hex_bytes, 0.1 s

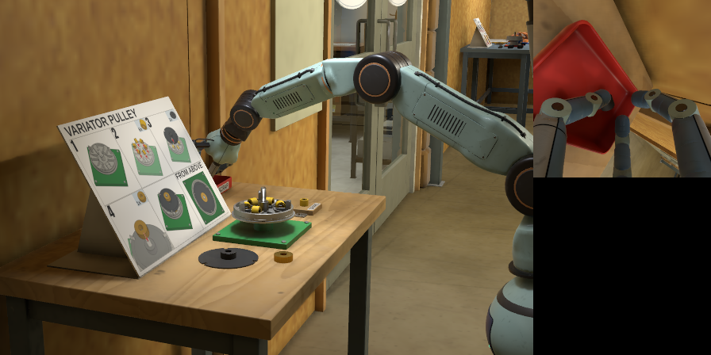R -156 437 1891, -46 71 54, 12 -55 82, 27, tips 0 -24 147, 18 10 146, -18 11 147. Base. Camera 486, 0 23 97, 100 0 0

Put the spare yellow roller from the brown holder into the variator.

7E084070C83980A84DD03800800800800800800800800800800800800
